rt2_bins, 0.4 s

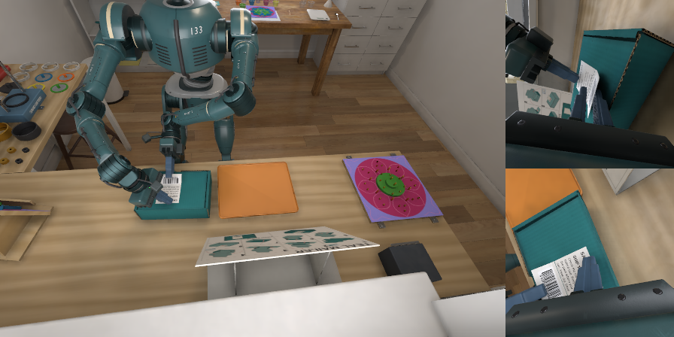R 579 -40 91, -3 43 -90, 98 -18 -12, 0. L 477 -49 92, 91 1 -41, -41 0 -91, 12. Base. Camera 953 177 774, -59 9 -80, 6 100 6

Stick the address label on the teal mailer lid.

0 128 128 129 128 128 128 255 108 129 130 124 127 124 225 128 128 128
